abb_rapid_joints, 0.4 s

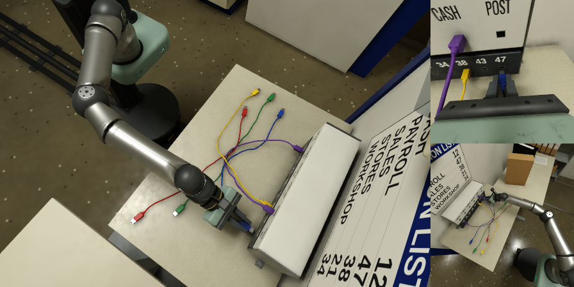R joints 58 84 84 60 96 -30 3, 819 -329 833, 84 0 -54, 0 -100 0, 15. Torso joints 383. Base. Camera 758 -433 1569, -19 34 -92, 83 55 3
MoveAbsJ [58.3,84.5,83.9,60.3,95.6,-30.4,2.9], vmax, fine, tool0;
g_MoveTo 15.0;
Set_torso [382.6];
Set_base [0.0,0.0,0.0];

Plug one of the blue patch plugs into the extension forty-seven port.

MoveAbsJ [57.4,84.3,83.9,59.0,95.9,-31.1,3.0], vmax, fine, tool0;
g_MoveTo 0.1;
